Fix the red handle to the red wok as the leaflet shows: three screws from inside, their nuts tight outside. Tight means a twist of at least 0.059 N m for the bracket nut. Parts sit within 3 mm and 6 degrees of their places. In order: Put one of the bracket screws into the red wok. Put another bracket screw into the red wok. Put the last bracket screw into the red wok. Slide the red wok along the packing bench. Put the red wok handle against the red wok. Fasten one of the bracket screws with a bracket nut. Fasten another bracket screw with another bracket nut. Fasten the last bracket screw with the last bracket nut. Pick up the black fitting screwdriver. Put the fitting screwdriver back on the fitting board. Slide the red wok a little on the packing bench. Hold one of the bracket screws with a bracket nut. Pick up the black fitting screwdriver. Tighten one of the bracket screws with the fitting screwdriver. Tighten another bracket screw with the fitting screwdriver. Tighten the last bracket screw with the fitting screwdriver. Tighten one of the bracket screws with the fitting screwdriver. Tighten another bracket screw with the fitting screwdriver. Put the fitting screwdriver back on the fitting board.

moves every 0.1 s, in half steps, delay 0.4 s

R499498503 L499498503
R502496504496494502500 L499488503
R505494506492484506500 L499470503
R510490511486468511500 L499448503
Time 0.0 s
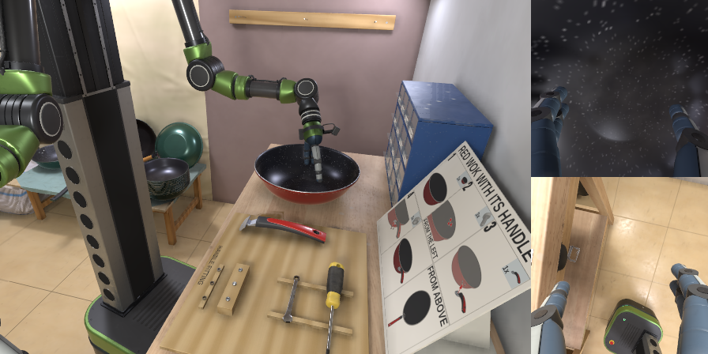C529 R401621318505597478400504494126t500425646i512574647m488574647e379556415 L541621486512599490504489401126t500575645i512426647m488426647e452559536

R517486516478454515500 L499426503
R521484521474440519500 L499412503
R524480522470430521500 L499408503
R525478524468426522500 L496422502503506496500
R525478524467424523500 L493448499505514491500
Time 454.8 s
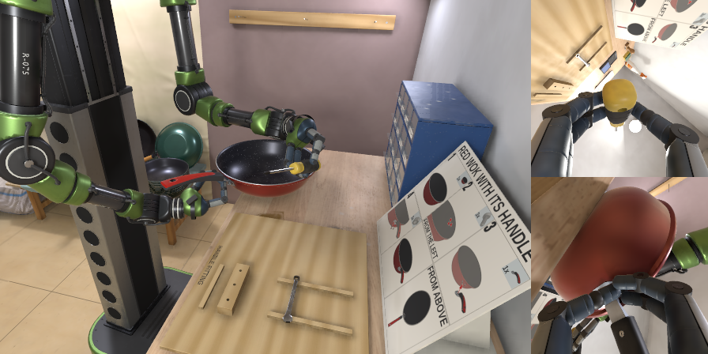C529 R471622470574460555433446551000t500493630i512501628m488508631e376572406 L524584420504529404557420479025t500520644i512479646m488478646e441577528

L490512645559496498500
L487514644561492502500
L483514644560488504500
L475514641562486508500
L467514638562486513500
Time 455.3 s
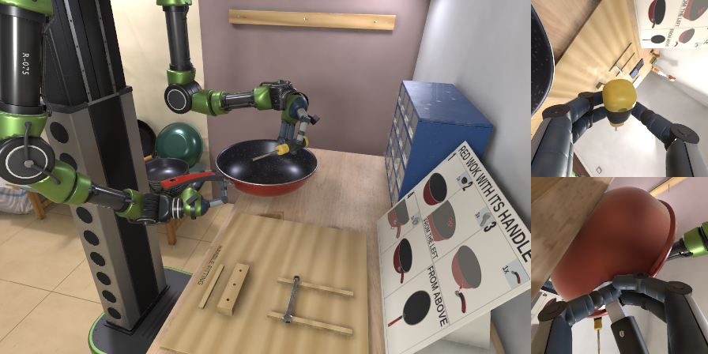C529 R471622470574460555433446551000t500493630i512501628m488509631e376572406 L520583448496552415544424452025t500520644i512479646m488478646e432577533

L460512628559486516500
L456510617554488516500
L457508596545490516500
L465508575536492516500
L475520545527492514500
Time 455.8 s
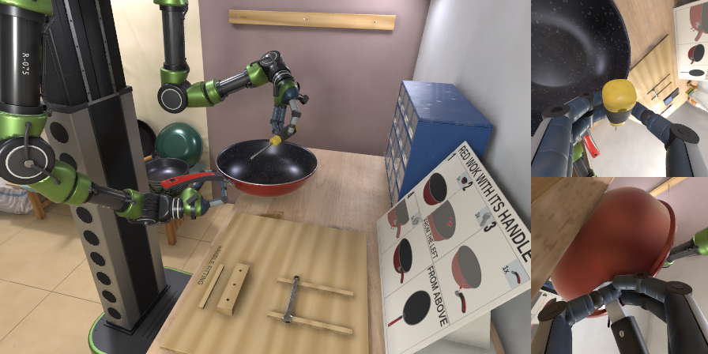C529 R471622470574460555433446551000t500493630i512501628m488509631e376572406 L515587480499584446550454427025t500520644i512479646m488478646e426577532

L485534520519494513500
L490546503514494511500
L494550496513494509500
L495552494511494510500
L495550494511494510500i500522491m500522491
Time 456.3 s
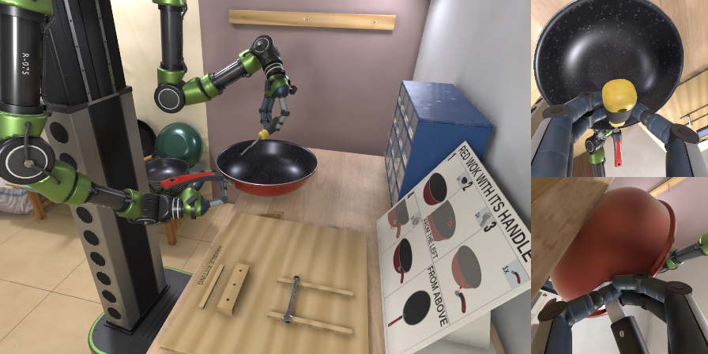C529 R471622470574460555433446551000t500493630i512501628m488509631e376572406 L508590499492596473559482421025t500520644i512479646m488478646e424576532

L496536495
hold
hold
hold
hold
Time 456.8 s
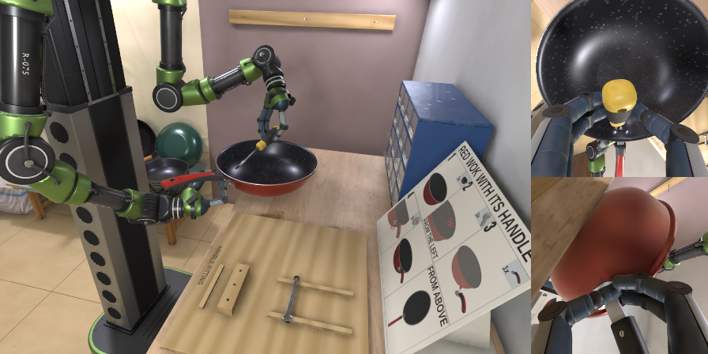C529 R471622470574460555433446551000t500493630i512501628m488509631e376572406 L506600499486597482563494423025t500520644i512479646m488478646e422576533

hold
hold
L498500501
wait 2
L496502497507496510500
L495506494514490520500t500479492
L494510492520488528500
L494512492521486530500
L492512493522486532500
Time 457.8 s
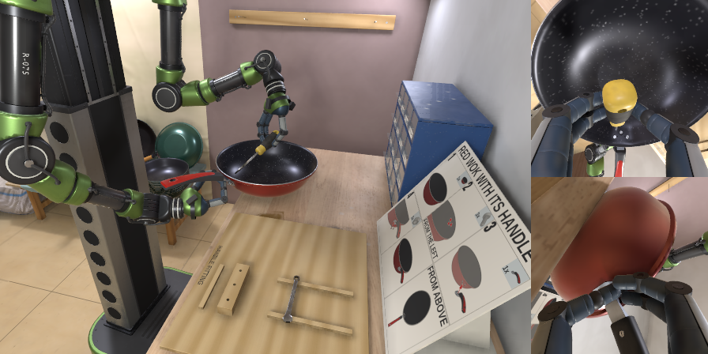C529 R471622470574460555433446551000t500493630i512501628m488509631e376572406 L506603499485597483564497423025t500520644i512479646m488478646e422576533

L491512491522484532500
L491512491524484531500
L492510493521486530500
L495506494515490522500
L496502497
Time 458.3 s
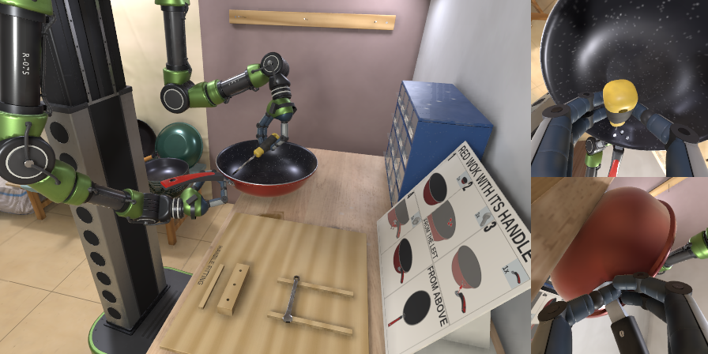C529 R471622470574460555433446551000t500493630i512501628m488509631e376572406 L505605498471595492568515428025t500521644i512479646m488479646e430577533

hold
hold
hold
L497496495503500501500
L495492489504500505500
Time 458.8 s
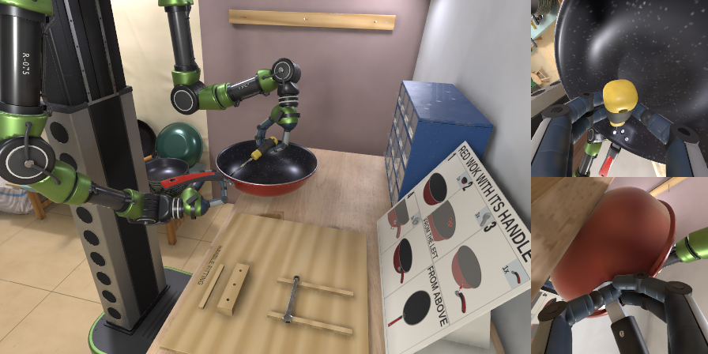C529 R471622470574460555433446551000t500493630i512501628m488509631e376572406 L503607496453588501569538439025t500521644i512479646m488479646e438577531

L492494488
L491496491
L493500495
L494500496
hold
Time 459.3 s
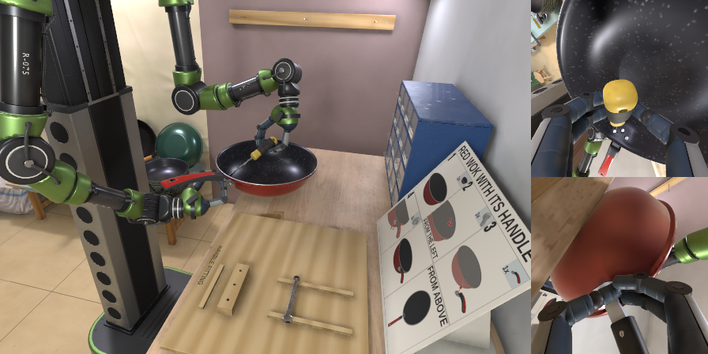C529 R471622470574460555433446551000t500493630i512501628m488509631e376572406 L503606495451587503569540440025t500521644i512479646m488479646e439577530

L492502497
hold
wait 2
L493500499493502495500
L494498501486506489500
L492498502475510481500
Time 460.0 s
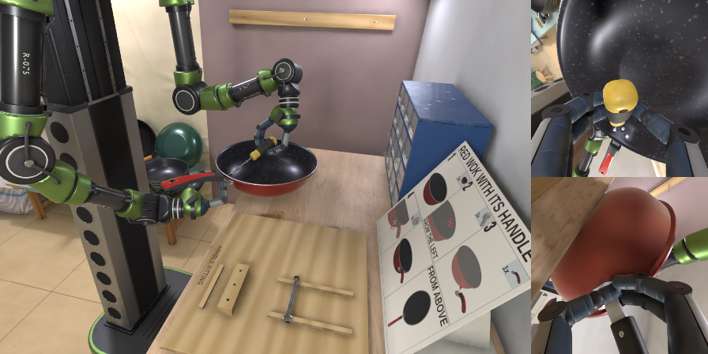C529 R471622469574460555433446551000t500493630i512501628m488508631e376572406 L502606494451587504569541440025t500521644i512480646m488479646e440577530

L492498502467514474500
L490498503463516469500
L492498502459518466500
L492500502459518466500
L492500502459518466500
L492500502463516469500
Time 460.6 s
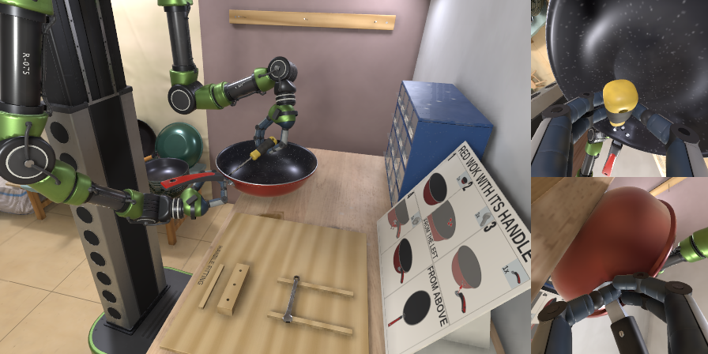C529 R471622469574460555433446551000t500493630i512501628m488509631e376572406 L502606494457590498569531435025t500521644i512480646m488479646e434577532

L494500501466514472500
L493500499475510481500
L495500498
hold
hold
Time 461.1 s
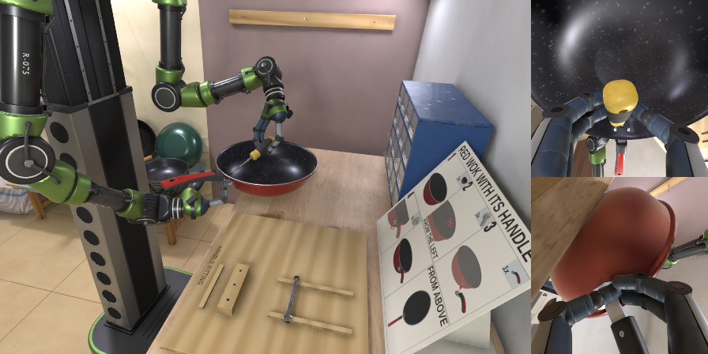C529 R471622470574460555433446551000t500493630i512501628m488509631e376572406 L502606495478594475562494422025t500521644i512480646m488479646e420576533

hold
L495500498494502496500
L494500501486506489500
L494502501475510481500
L494502501467514474500
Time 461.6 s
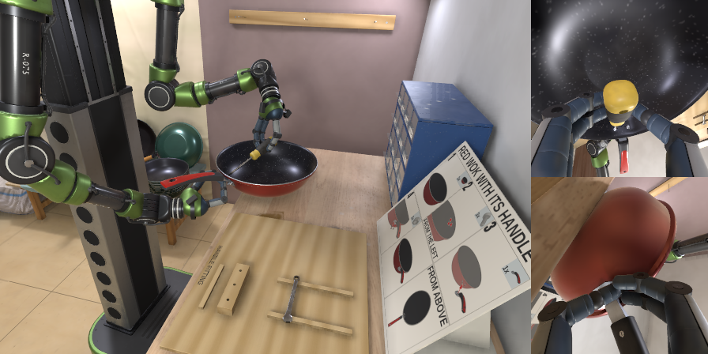C529 R471622470574460555433446551000t500493630i512501628m488509631e376572406 L502606494485593466558480421025t500521644i512480645m488479646e416575532

L494502501463516469500
L494502501459518466500
L495500503459518466500
L497500504459518466500
L497502504463516469500
